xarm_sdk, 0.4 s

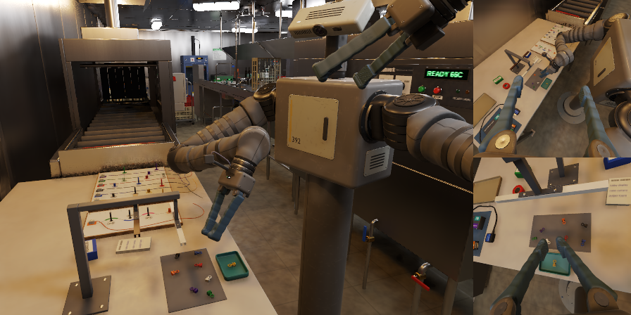R 433 3 101, 61 12 -79, -5 -98 -19, 19. L 286 235 476, 20 -74 -64, -98 -14 -14, 124. Camera 771 606 501, -54 -79 -29, -82 57 -1
right.set_servo_cartesian([432.5, 3.0, 100.7, -166.5, -36.0, -10.9])
right.set_gripper_position(130)
left.set_servo_cartesian([285.8, 235.0, 476.1, -167.4, -49.1, -91.6])
left.set_gripper_position(850)

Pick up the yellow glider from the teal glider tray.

right.set_servo_cartesian([387.2, 58.3, 81.2, -177.5, -48.8, -9.8])
left.set_servo_cartesian([285.7, 235.1, 476.2, -167.3, -49.3, -91.7])
